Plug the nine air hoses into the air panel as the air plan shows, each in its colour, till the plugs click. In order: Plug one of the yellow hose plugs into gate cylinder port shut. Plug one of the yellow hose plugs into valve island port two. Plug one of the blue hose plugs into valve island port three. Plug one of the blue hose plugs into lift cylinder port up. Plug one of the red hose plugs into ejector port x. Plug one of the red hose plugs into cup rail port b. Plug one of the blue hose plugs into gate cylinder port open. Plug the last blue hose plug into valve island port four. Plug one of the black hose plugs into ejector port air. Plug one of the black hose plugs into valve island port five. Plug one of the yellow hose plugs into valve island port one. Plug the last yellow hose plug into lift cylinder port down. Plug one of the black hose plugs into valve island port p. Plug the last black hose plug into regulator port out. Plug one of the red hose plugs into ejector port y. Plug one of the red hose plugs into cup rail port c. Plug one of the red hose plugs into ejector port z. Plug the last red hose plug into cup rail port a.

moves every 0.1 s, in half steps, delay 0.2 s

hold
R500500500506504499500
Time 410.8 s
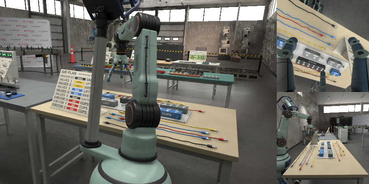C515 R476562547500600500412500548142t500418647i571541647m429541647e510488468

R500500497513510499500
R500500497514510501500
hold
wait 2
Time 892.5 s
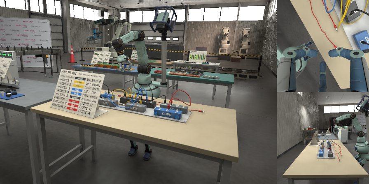C515 R477571681529596502405529492033t500475633i521513632m479512632e502492753

hold
B500502500
B501504500
B501507500
B502510500
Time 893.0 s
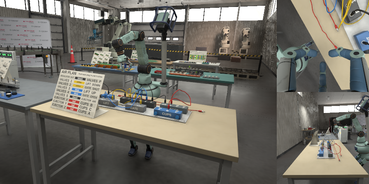C515 R478571681530595502405530492033t500475633i521513632m479512632e503492752

B502513500
B503516500
B503519500
B504522500
B504524500
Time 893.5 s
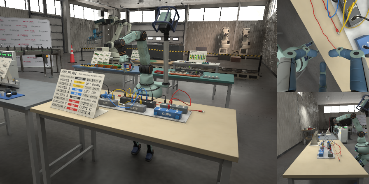C515 R484571677530595502405530492033t500475633i521513632m479512632e509492748

B505526500
B505528500
B505530500
R501500498 B505531500
B506533500
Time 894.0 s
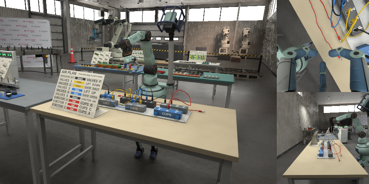C515 R496571668530595503405530492033t500475633i521513632m479512632e521492739

B507535500
B507537500
B506538500
B506538500
B507538500
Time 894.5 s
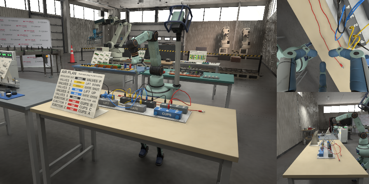C515 R513571656530595503405530492033t500475633i521513632m479512632e537492728

B507540500
B507539500
B507540500
B507539500
B507539500
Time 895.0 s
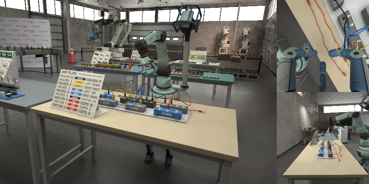C515 R531571644530595503405530492033t500475633i521513632m479512632e555492715

B507537500
B506537500
B506535500
B506534500
B506532499
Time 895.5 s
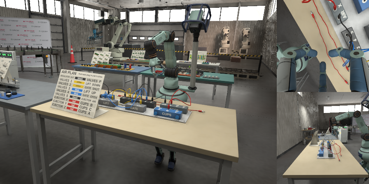C515 R548571632530595503405530492033t500475633i521513632m479512632e572492703

B505531499
B505528500
B505526501
B504524500
B504522500
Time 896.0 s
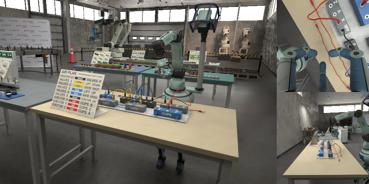C515 R561571623530595503405530492033t500475633i521513632m479512632e586492694

B503519500
B503516500
B502514500
B502511500
B501508500
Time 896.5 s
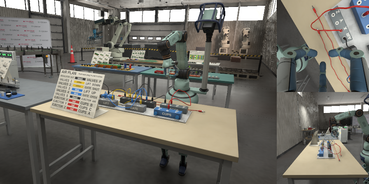C515 R570571617530595503405530492033t500475633i521513632m479512632e594492688

B501505500
hold
hold
hold
hold
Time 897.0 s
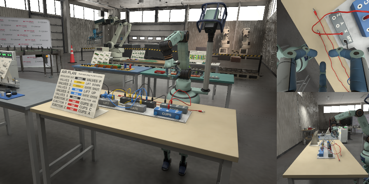C515 R572571616530595503405530492033t500475633i521513632m479512632e596492687

hold
R521500518500506497500
R546500538499512494500
R566498555499518492500
R579500565499522487500
R587512571500528483500
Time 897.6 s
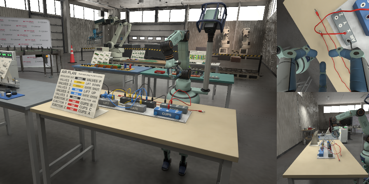C515 R578571621533594500406533498033t500475633i521512632m479512632e602488695

R588528573498534479500
R578558566496534478500
R563586553496534478500
R537606531497530480500
R517616517496526485500
